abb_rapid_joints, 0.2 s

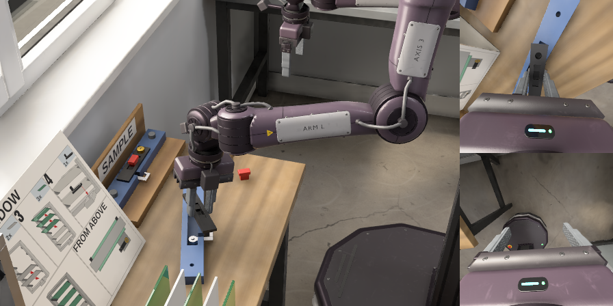R joints -6 2 -12 100 8 -93 5, 412 -163 111, 0 0 -100, 0 -100 0, 110. L joints -1 15 19 84 -43 -77 -23, 434 412 77, 8 13 -99, -72 -67 -15, 29. Torso joints 820. Base. Camera -11 1339 1027, 29 -73 -62, -93 -36 -2
T_ROB_R: MoveAbsJ [-6.4,1.8,-12.0,99.9,7.5,-93.2,4.6], vmax, fine, tool0;
T_ROB_R: g_MoveTo 110.0;
T_ROB_L: MoveAbsJ [-1.5,14.9,19.4,83.8,-43.0,-76.5,-22.7], vmax, fine, tool0;
T_ROB_L: g_MoveTo 28.8;
Set_torso [820.2];
Set_base [0.0,0.0,0.0];

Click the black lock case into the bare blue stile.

T_ROB_L: MoveAbsJ [-1.1,18.8,16.6,81.3,-46.7,-70.7,-29.0], vmax, fine, tool0;
T_ROB_L: g_MoveTo 0.4;
